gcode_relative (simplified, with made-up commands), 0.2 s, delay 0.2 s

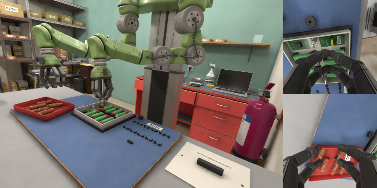R 516 -282 111, 0 23 -97, -40 89 21, 32, tips 19 -24 146, 18 24 147, -18 24 146, -18 -24 146. L 400 -40 84, 4 22 -98, -98 17 0, 0, tips 18 5 147, 18 -6 147, -18 -6 146, -18 5 146. Base. Camera 837 487 314, -78 -55 -28, -59 80 9

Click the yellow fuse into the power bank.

T1 G91 G1 X0.0 Y0.0 Z0.0 A0.0 B0.0 C0.0 S31.8
T2 G91 G1 X16.7 Y9.5 Z-1.7 A-2.7 B1.4 C-15.5 S0.0
T2 M100 (thumb) 0.0 -2.2 -1.4
T2 M100 (index) 0.0 3.0 -2.1
T2 M100 (middle) 0.0 2.1 -1.0
T2 M100 (ring) 0.0 -2.3 -2.3
